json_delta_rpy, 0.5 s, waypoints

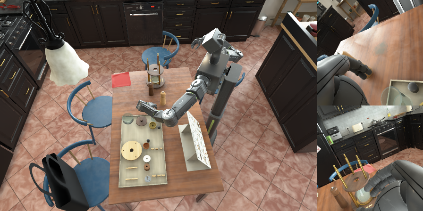R 301 -342 394, 8 86 -50, 100 -9 0, 27, tips 13 20 105, 18 59 106, 3 59 106, -11 60 102, -23 61 92. L 381 344 182, 0 -1 -100, 26 97 -1, 78, tips 13 6 104, 20 -85 105, 6 -85 105, -8 -34 56, -18 -33 50. Base. Camera -83 1112 1516, 27 -52 -81, -89 -46 0

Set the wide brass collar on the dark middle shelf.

{"right": {"position": {"x": 0.1, "y": 0.0, "z": -0.1}, "thumb": {"thumb_x": -0.1, "thumb_y": 0.0, "thumb_z": 0.0}, "ring": {"ring_x": 0.0, "ring_y": -0.7, "ring_z": -0.1}, "little": {"little_x": 0.0, "little_y": 0.1, "little_z": 0.0}}, "left": {"position": {"x": -24.0, "y": 45.6, "z": -101.7}, "rotation": {"roll": 0.5, "pitch": 0.2, "yaw": -4.8}, "middle": {"middle_x": -0.1, "middle_y": 0.6, "middle_z": 0.0}, "ring": {"ring_x": 0.0, "ring_y": 0.0, "ring_z": 0.1}, "little": {"little_x": 0.6, "little_y": -0.1, "little_z": -0.8}}, "base": {"forward": -0.1, "left": 0.1, "turn_left": 0.0}}
